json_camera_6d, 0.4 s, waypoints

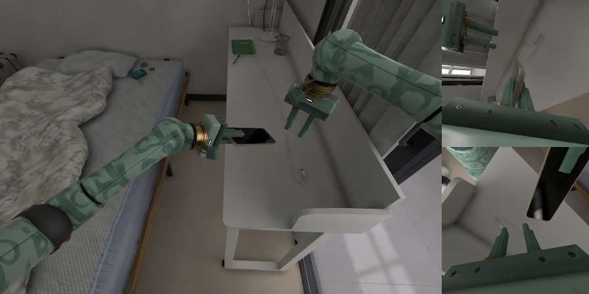R 209 -51 563, -13 68 72, -77 -53 36, 31. L 50 -31 586, 83 -3 56, -36 74 57, 10. Camera 1360, 0 -65 -76
{"right": {"position": [0.209, -0.051, 0.563], "rotation": [-0.629, 0.510, -0.587, -0.767, -0.530, 0.361], "gripper": 0.031}, "left": {"position": [0.050, -0.031, 0.586], "rotation": [0.428, 0.675, -0.601, -0.357, 0.737, 0.574], "gripper": 0.010}}

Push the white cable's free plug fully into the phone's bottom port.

{"right": {"position": [0.269, -0.004, 0.602], "rotation": [-0.345, 0.701, -0.625, -0.937, -0.302, 0.178], "gripper": 0.030}, "left": {"position": [0.044, -0.029, 0.598], "rotation": [0.317, 0.707, -0.632, -0.186, 0.700, 0.689], "gripper": 0.000}}
